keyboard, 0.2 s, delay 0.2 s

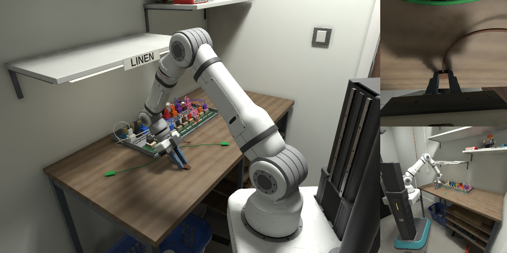R -53 634 883, 51 82 -27, 47 0 88, 21. Base. Camera 651, -2 47 88, 100 4 0

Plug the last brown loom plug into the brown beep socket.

> d1 r22 i1 j1 x21
